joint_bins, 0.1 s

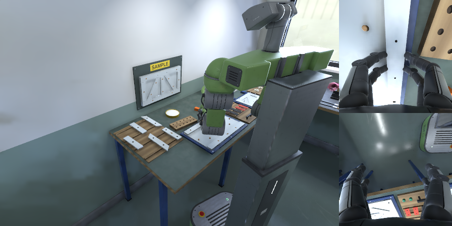R joints 80 -20 92 41 118 150 -52, 149 -601 129, 0 0 -100, 0 100 0, 126, tips 18 -74 147, 18 74 147, -18 74 147, -18 -74 147. L joints -36 9 38 63 125 142 -5, 465 -79 29, 0 1 -100, 97 25 0, 34, tips 18 25 146, 18 -25 146, -18 -25 146, -18 25 146. Torso joints 681. Base. Camera -451 717 809, 76 -41 -51, -47 -88 0

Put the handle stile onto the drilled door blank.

128 127 129 128 128 128 128 255 128 128 128 128 128 128 128 128 128 128 128 128 128 128 127 128 129 127 128 38 128 128 128 128 128 128 128 128 128 128 128 128 128 128 128 128
